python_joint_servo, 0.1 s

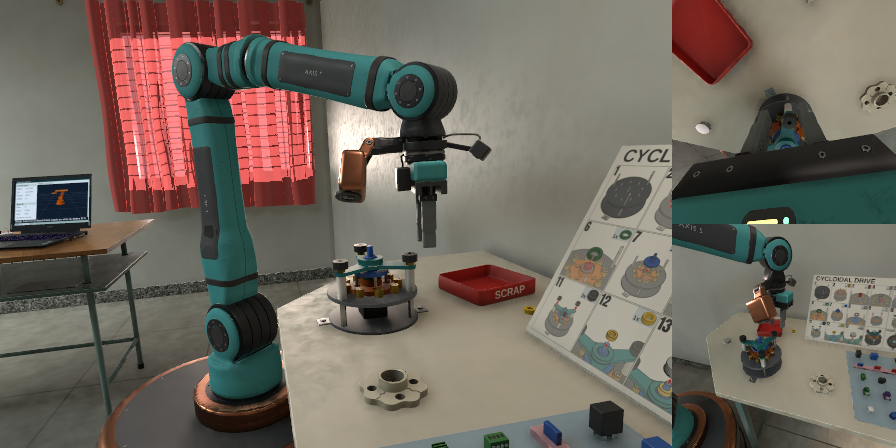R joints 28 -8 115 0 73 144, 502 -234 138, 0 0 -100, 14 -99 0, 39. Camera 490 -923 282, -19 97 -17, 98 18 -6
arm.servo_j([0.487, -0.145, 2.004, 0.000, 1.280, 2.509])
arm.gripper.move(0.039)

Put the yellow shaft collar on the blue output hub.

arm.servo_j([0.414, -0.045, 1.947, 0.001, 1.238, 2.156])
